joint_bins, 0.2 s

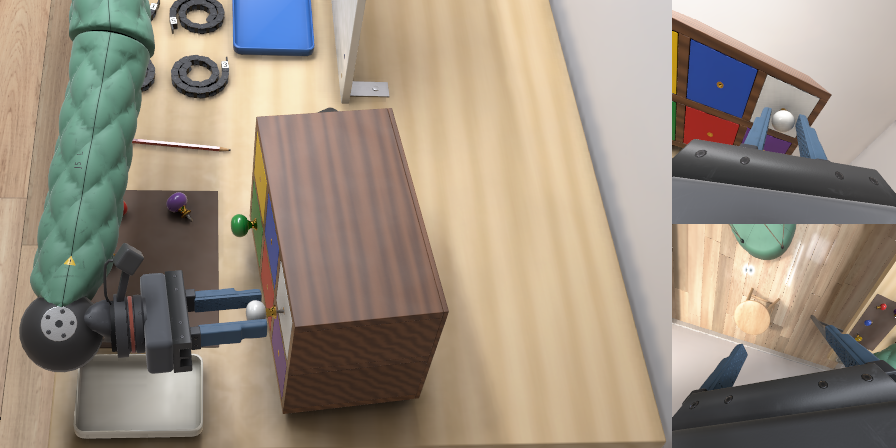R joints 107 27 -85 122 -71 93 -84, 541 48 400, 0 0 -100, 0 100 0, 110. L joints 81 40 -103 80 1 -103 -58, 985 461 167, 47 88 0, 87 -46 20, 36. Torso joints 679. Camera 1497 42 1222, -42 43 -80, 61 79 10

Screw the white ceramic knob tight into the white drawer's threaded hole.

128 128 128 128 128 128 128 255 115 129 149 128 114 128 205 83 127
